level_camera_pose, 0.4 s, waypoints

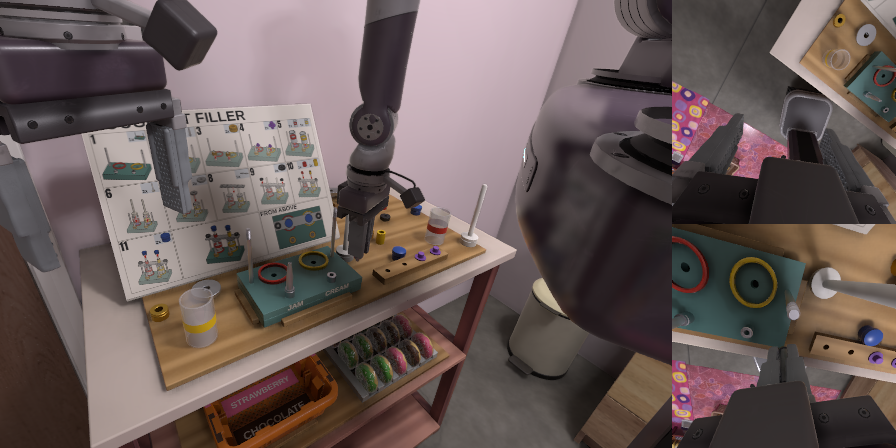R 65 338 523, 0 100 0, 54 0 84, 10. L -161 138 235, 0 100 0, 52 0 86, 94. Base. Camera 438, 3 49 87, 100 -7 0
R516585381500600500554500584010 L460535309500600500552500586094 B500500500

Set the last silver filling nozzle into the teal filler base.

R504583374500600500552500585007
